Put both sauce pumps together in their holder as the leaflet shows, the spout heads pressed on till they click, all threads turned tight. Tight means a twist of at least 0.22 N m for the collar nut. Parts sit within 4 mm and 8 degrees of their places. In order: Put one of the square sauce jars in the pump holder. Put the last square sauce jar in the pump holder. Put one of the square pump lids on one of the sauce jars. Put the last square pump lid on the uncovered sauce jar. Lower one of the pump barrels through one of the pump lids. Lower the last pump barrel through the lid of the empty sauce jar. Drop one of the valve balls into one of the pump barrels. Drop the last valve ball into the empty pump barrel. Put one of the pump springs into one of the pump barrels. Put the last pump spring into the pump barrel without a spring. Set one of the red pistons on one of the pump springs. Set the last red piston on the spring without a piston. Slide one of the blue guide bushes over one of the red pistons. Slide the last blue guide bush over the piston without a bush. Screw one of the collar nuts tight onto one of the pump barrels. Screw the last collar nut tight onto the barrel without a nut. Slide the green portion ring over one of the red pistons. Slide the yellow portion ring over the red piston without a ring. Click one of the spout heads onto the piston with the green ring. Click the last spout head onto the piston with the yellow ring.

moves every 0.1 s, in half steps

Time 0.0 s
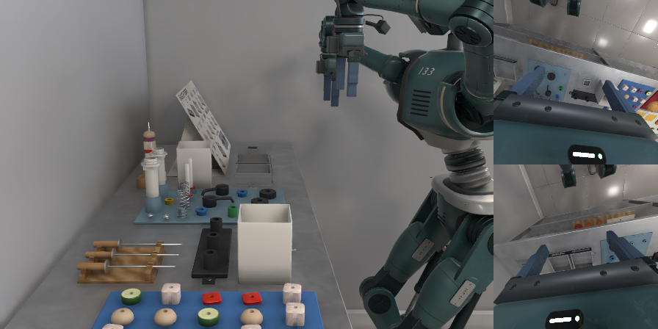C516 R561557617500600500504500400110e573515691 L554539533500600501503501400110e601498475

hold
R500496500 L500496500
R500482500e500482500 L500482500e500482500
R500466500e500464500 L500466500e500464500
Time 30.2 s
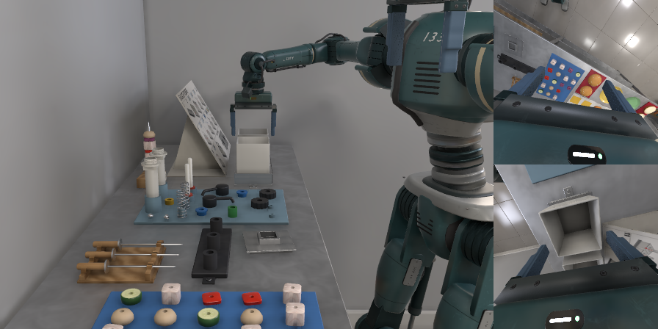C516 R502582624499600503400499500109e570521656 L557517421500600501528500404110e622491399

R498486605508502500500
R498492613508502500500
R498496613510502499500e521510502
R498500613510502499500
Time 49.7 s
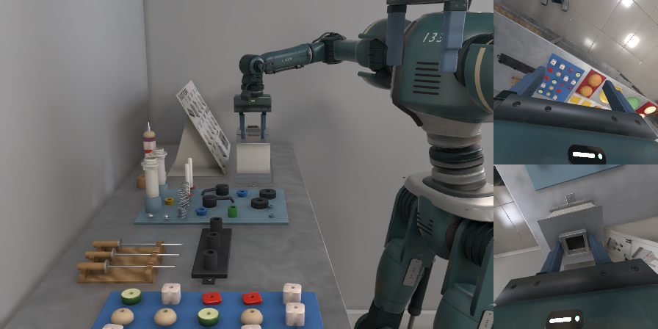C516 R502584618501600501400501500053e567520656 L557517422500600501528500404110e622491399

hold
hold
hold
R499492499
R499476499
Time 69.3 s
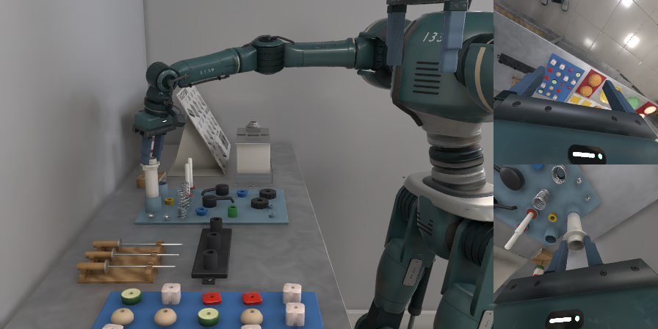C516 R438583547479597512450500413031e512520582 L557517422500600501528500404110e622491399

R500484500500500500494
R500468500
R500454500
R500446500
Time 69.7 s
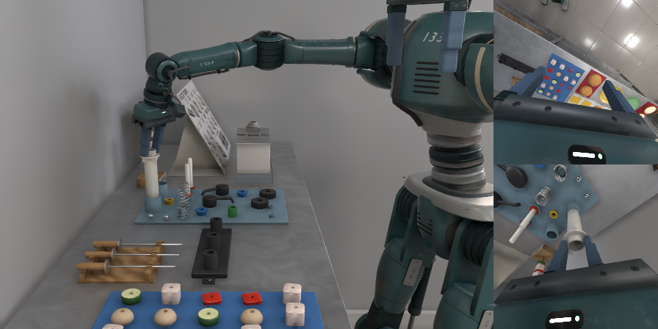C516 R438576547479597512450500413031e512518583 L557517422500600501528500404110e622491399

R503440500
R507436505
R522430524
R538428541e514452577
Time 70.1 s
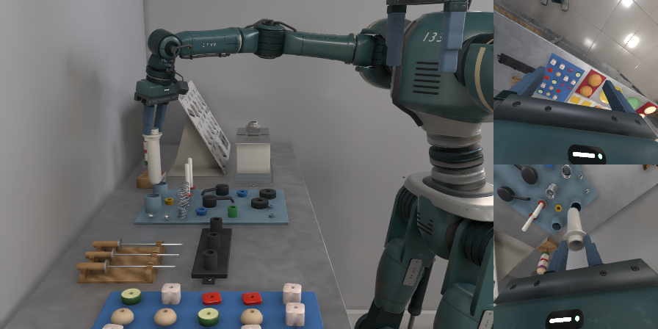C516 R441563550478597512450500413031e513511587 L557517421501600501528501404110e622491399

R554438562e522454601
R565450571
R570462577
R572468578
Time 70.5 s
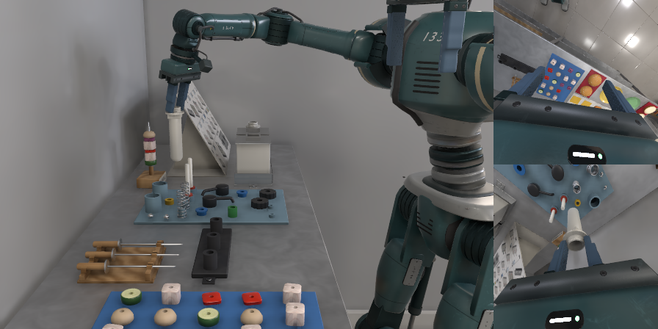C516 R452553563478597512450500413031e519503609 L557517422500600501528500404110e623491399

R574472581
R574474581
R574478581
R574480581
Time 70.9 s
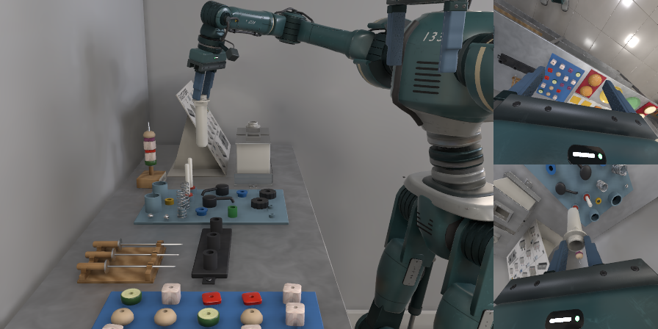C516 R467548580478597512450500413031e530503629 L557517422500600501528501404110e623491399

R573480582
R573480582
R574482581
R574482581
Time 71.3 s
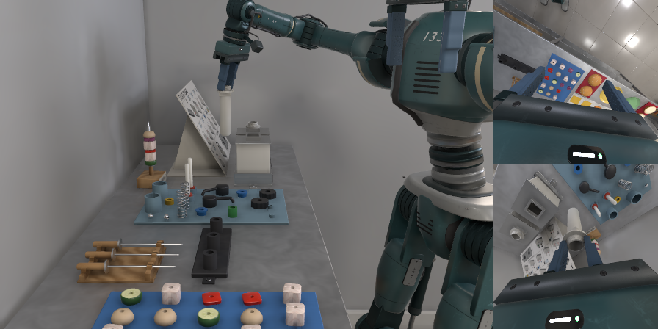C516 R484543598478597513450500413031e545508644 L557517422500600501528501404110e623491399

R574486581
R570490579
R558500566
R544510551
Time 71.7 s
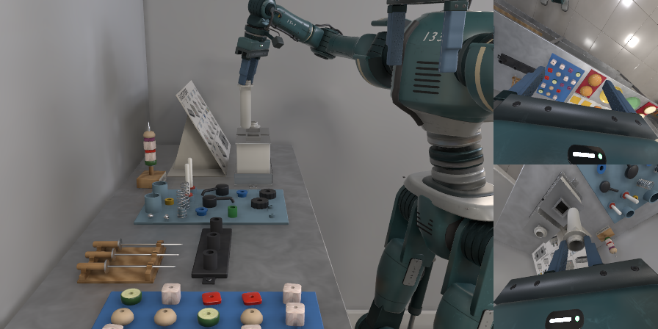C516 R497541612478597512450500413031e561516653 L557516422500600501528501404110e623491399

R527518529
R512522513
R503516503
hold
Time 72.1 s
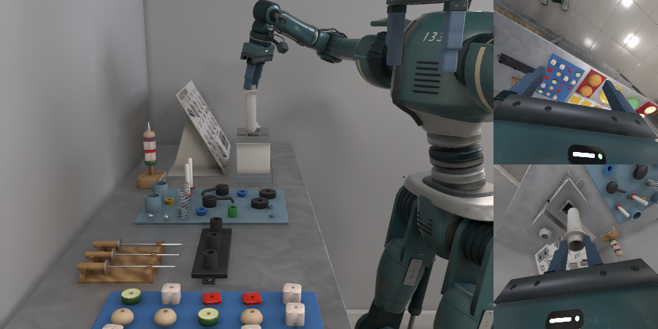C516 R500545616479597513450500413031e566519655 L557517422500600501528500404110e623491399

hold
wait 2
R496500498502500496500
R494502497505500493500
R493508495510498491500
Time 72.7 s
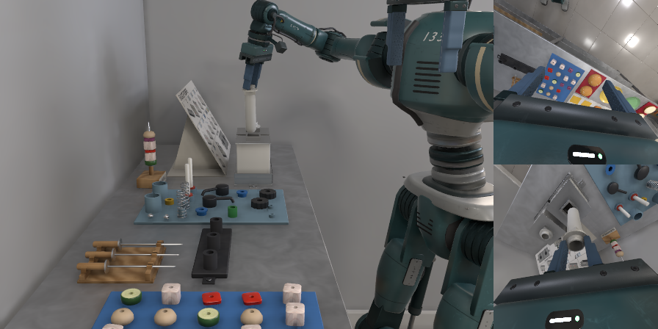C516 R499545616481597514450503413031e564518655 L557516422500600501528500404110e623491399

R494512497513498488500
R496514498512500489500
R500512500509500492500
R501514501
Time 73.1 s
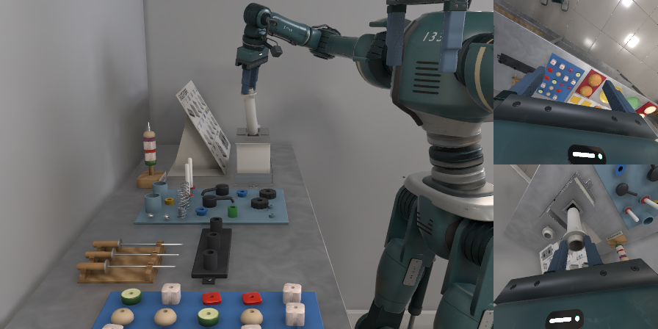C516 R499548615488597522451513414031e559516653 L557517422500600501528500404110e623491399

R501514501
R500512500
R500508500
R497504497
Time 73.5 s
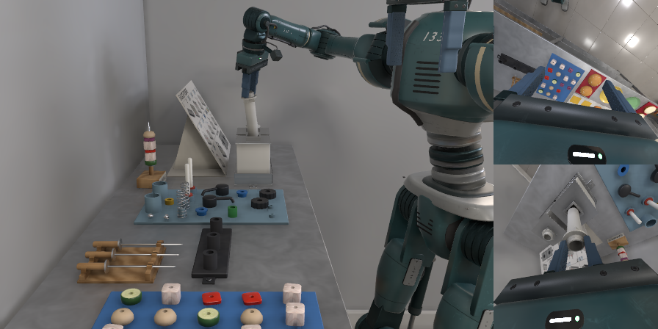C516 R499550615488597522452514414031e560516653 L557517422500600501528500404110e623491399

R495502494
R500502500496500504500
R508504509490500509500
R515508513485500514500
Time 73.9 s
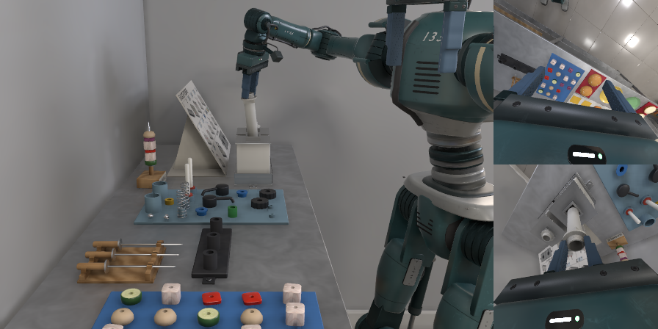C516 R499551616486597520451511413031e562517654 L557517421500600501528500404110e622491399

R515510513487500512500
R510506507493500507500
hold
R500500500
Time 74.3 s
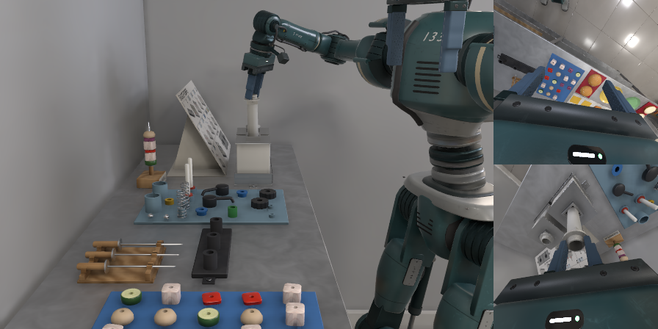C516 R501553618480597514451503413031e569520656 L557517422500600501528500404110e623491399

hold
hold
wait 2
R501500501
hold
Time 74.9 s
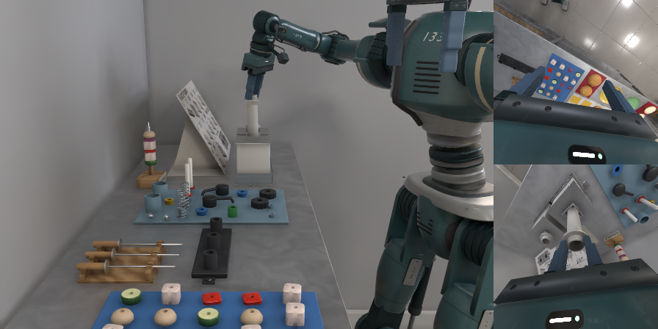C516 R501553618480597514451503413031e569520656 L557517422500600501528500404110e623491399

hold
hold
R504514502499500501500e511512500
R507534505497500503500e522520504
R504552504496500504500
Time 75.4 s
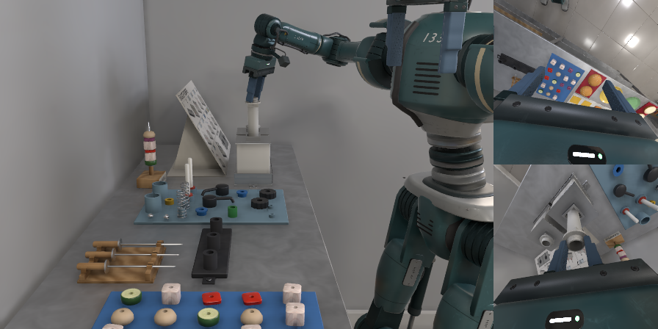C516 R502555618480597513451502413031e571523657 L557517421500600501528501404110e622491399

R501564501
R500572500
R501568499
R501554499
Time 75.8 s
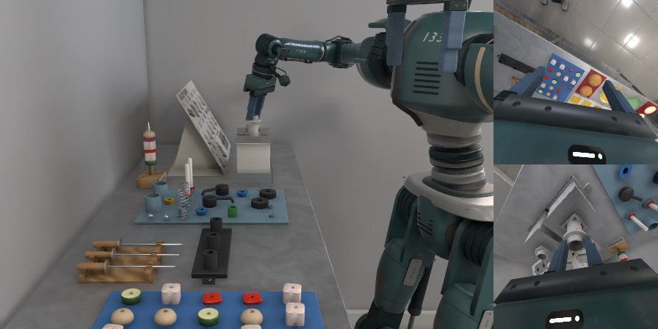C516 R502570618479597512451500413031e574524657 L557517422500600501528500404110e622491399

R501536499
R500518500
hold
hold
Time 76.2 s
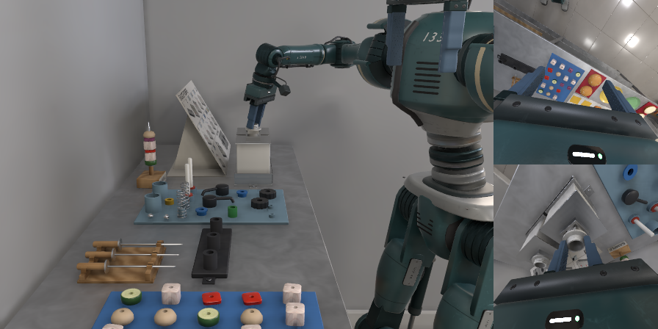C516 R502575618478597512451500413031e575524657 L557517422500600501528500404110e622491399

hold
R500498500501500501500
hold
hold
hold
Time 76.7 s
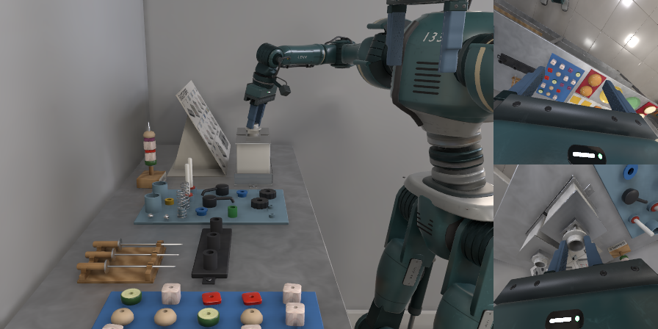C516 R502575618478597512451500413031e575524657 L557517422500600501528500404110e622491399

R500502500505502506500
R499506499512502513500
R500508497511502512500
R500506500
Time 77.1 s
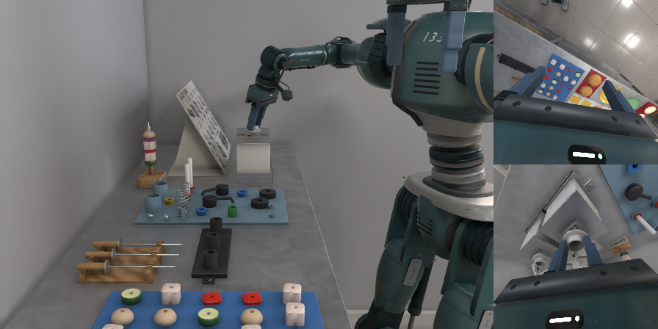C516 R502576618473595518450502413031e575524657 L557517422500600501528500404110e622491399

R499506501495500494500
R497506503485500487500
R497504503481500482500
R497502503481500482500
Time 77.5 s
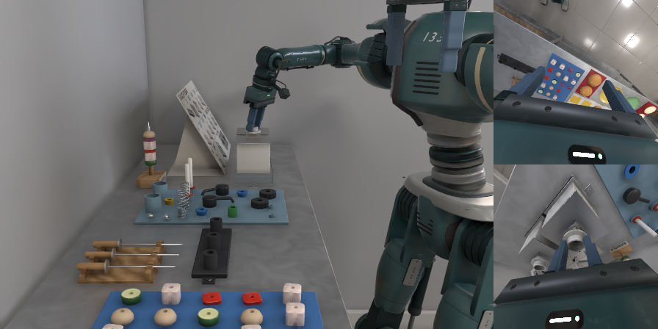C516 R502577619479597510450499414031e575524657 L557517422500600501528500404110e622491399

R499500501489500488500
R499502501497500497500
R501504499507500507500
R503506497512500513500
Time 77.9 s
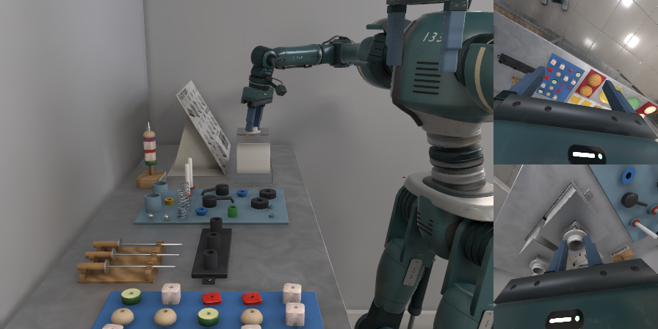C516 R501578619482598507450497414031e574523657 L557517422500600501528500404110e622491399

R501510499512500510500
R500512500
R500508500
Re501508499
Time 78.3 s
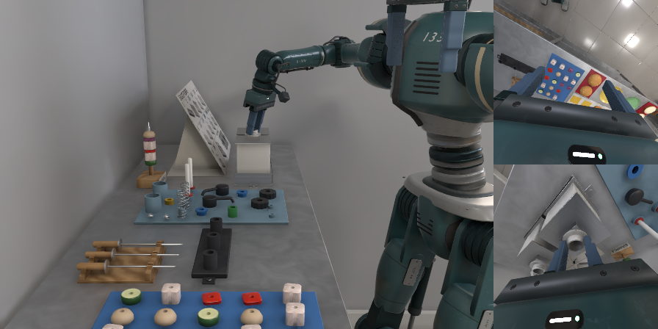C516 R501580619478597512450500414031e575523657 L557517422500600501528500404110e622491399

hold
hold
hold
R500502500500500500515
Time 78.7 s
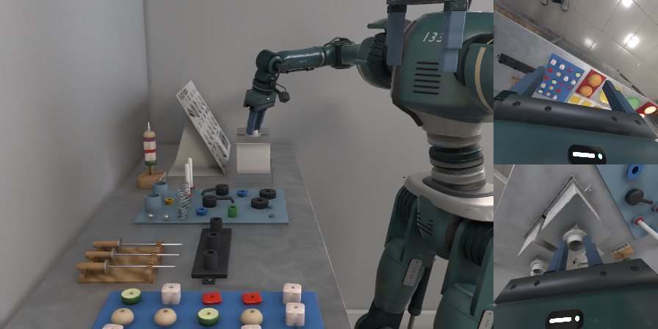C516 R502580619478597512450500414031e575524657 L557517422500600501528500404110e622491399

hold
hold
hold
R499498501
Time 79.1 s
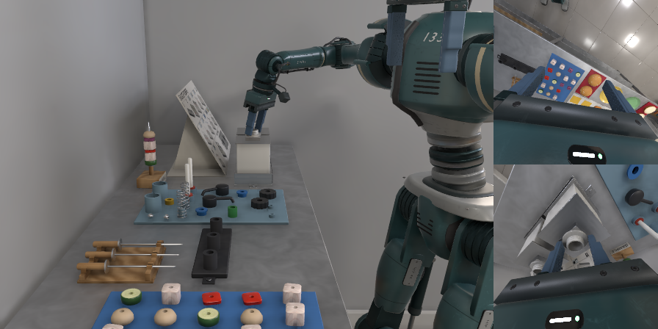C516 R502580619478597512450500414046e575524657 L557517422500600501528500404110e622491399

R499484499
R496468496
R488464481499496499500
R476470462499492499500
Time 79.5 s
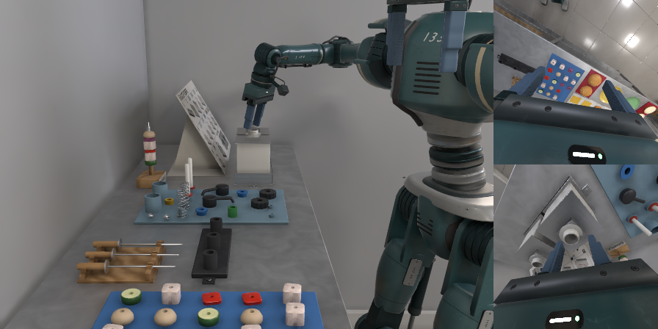C516 R500574616478597511451499413046e573523657 L558516422500600501528500404110e622491399

R460486436497488497500
R448500417499486496500
R442510407499484496500
R442516404497484497500
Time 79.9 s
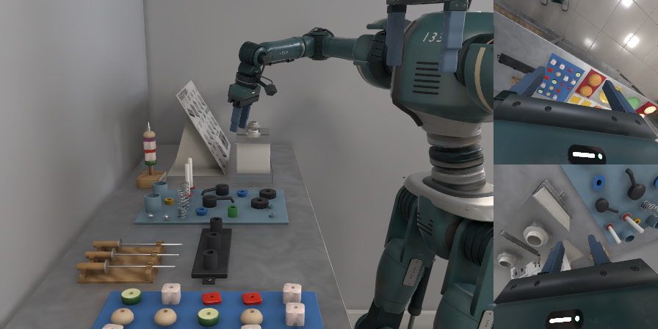C516 R491574602480598509459500409046e555517651 L557517422500600501528500404110e622491399

R442520404497484497500e405468438
R442522407499484496500e411472432
R442522407500482497500e416476423
R442526407499482499500
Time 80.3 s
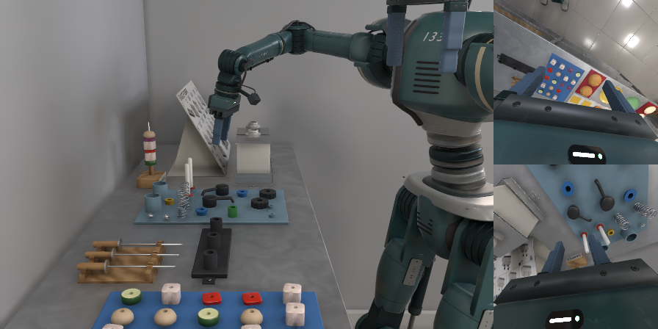C516 R477579579482598506472500404046e536511637 L557517422500600501528500404110e623491399

R442526407499484499500
R443528408497484497500
R442528410499484496500
R442532410499484496500
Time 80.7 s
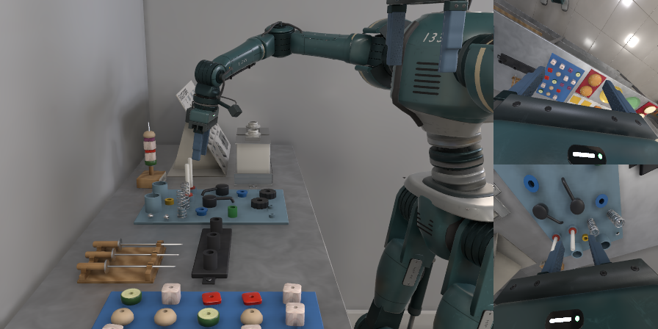C516 R465585560485599503483500401046e522512618 L557516422500600501528500404110e622491399

R442534410500484497500
R444540413499484499500
R446546414499484499500
R448552420500484497500
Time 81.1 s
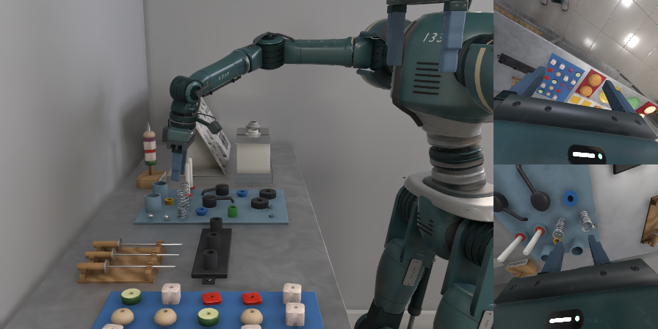C516 R454594541487599501494500400046e514519596 L557516422500600500528500404110e622491399

R457558436501488499500
R468560453500490500500
R480550475
R491534490
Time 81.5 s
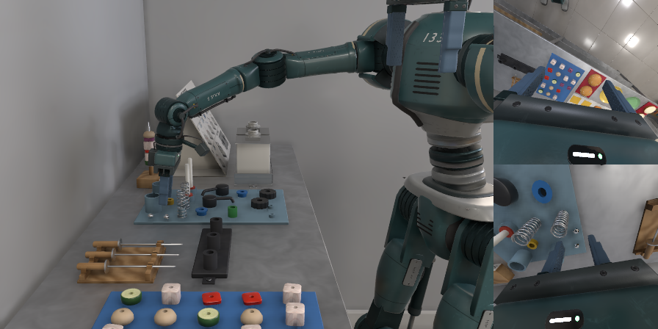C516 R449604532488599500500500400046e513529578 L557517421500600501528500404110e622491399

R497518500
hold
hold
R499500501
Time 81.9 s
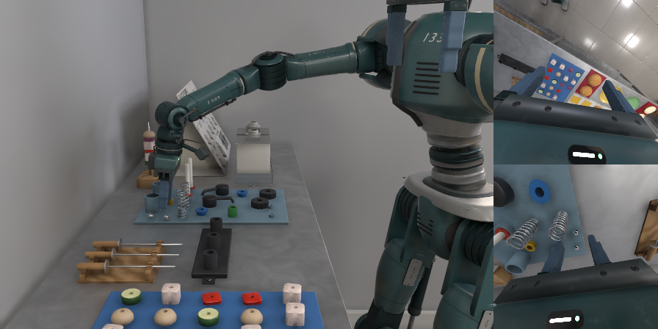C516 R449606532488599500500500400046e513530577 L557517422500600501528500404110e622491399

hold
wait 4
R499500499
hold
hold
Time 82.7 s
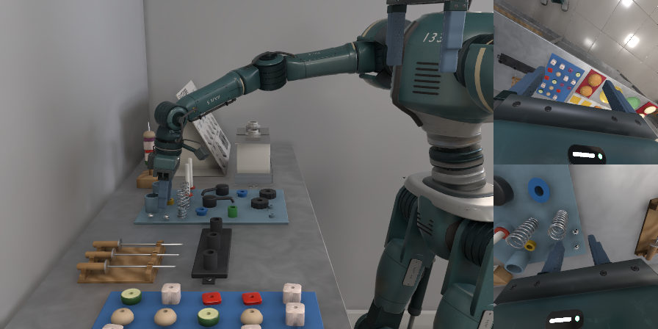C516 R448606532488599500500500400046e513530576 L557517422500600501528500404110e622491399

hold
R500514497500500500480
R500526497
R500530497501498499500
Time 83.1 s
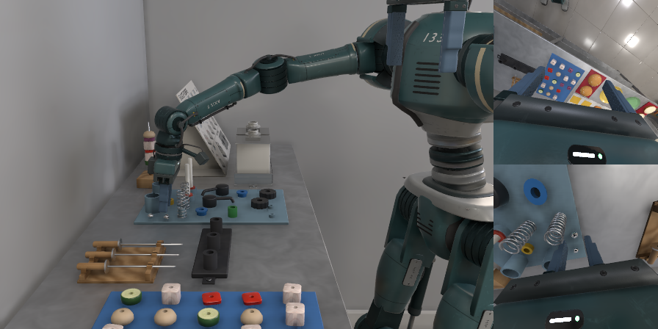C516 R448609532488599500500500400028e513532575 L557517422500600501528500404110e622491399

R500522500
R501522499
R500520503
R500520500
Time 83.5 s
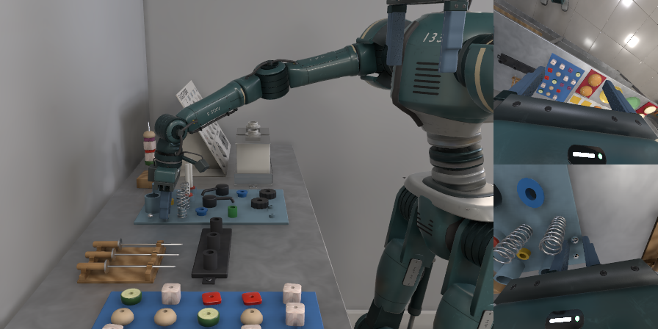C516 R448613532488599500501500400026e514535572 L557517422500600501528500404110e622491399

R500518500
hold
hold
hold
R499500501500500500484
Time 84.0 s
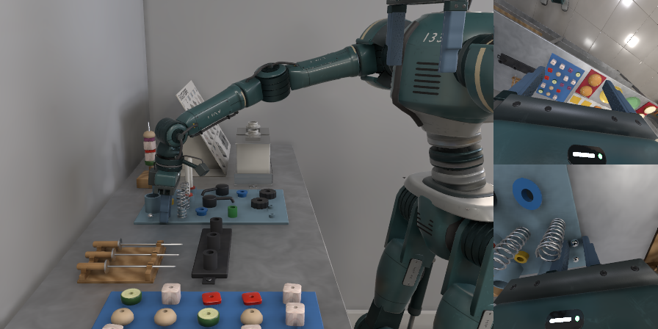C516 R448616532488599500501500400026e515537571 L557517422500600501528500404110e622491399

hold
hold
hold
hold
hold
